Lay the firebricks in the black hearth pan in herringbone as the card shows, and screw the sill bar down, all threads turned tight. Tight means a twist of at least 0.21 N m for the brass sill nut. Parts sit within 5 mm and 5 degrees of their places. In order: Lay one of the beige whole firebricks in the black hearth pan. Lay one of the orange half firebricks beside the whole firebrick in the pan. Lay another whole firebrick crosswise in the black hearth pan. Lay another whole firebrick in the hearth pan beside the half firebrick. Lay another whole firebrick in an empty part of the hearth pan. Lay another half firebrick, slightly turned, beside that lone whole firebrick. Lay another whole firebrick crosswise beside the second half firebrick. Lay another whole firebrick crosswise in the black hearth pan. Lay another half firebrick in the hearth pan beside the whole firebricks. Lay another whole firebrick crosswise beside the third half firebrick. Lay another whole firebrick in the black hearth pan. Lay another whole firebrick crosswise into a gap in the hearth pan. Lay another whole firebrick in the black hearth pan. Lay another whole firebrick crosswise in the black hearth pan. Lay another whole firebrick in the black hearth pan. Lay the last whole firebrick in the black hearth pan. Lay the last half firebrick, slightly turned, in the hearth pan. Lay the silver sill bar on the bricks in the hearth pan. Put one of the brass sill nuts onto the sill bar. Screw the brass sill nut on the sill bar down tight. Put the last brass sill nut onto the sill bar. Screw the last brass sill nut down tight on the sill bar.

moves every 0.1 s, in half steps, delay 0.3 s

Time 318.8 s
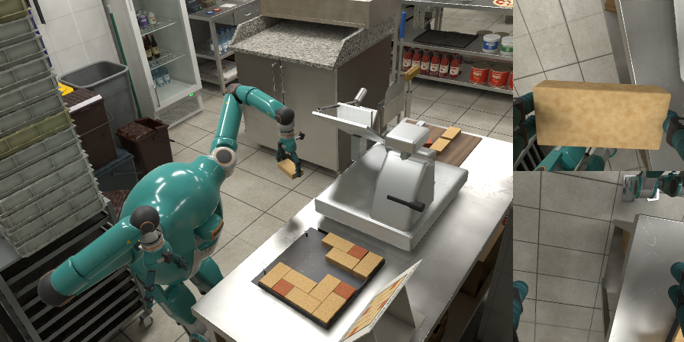C534 R409732466500600500548500588126t500425646i512574647m488574647e346709447 L504756627500600501552500415106t500564645i512441647m488441647e461695687

L520506399498492500500e645596429
L523508387498492502500e634584402
L525510379500494500500e615564381
L525514379500494500500e585536381
L527518379500492500500e561510385
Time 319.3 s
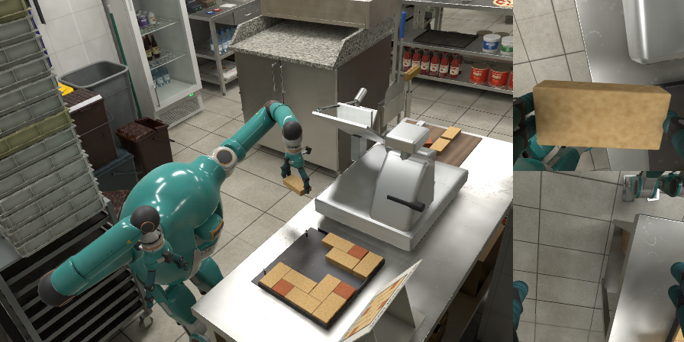C534 R409732466500600500548500588126t500425646i512574647m488574647e346709447 L510758597500600500558500418106t500564645i512441647m488441647e500717669

L529520382500492500500e545500390
L531522384498492498500e535506392
L533526384498492498500e524500395
L533530386498492500500e516504395
L535526386498492500500e508510392
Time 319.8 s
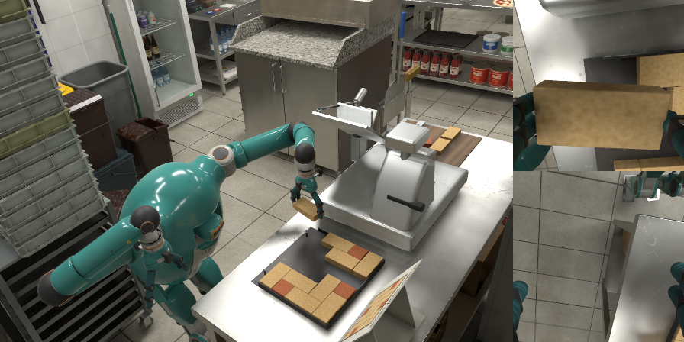C534 R409732465500600500548500588126t500425646i512574647m488574647e346708447 L518763564500600501564500423106t500564645i512441647m488441647e517722637

L537532388498492500500e501516392
L539538390498492498500e492516393
L538538394498492498500
L538540398498494500500
L533534414496494498500
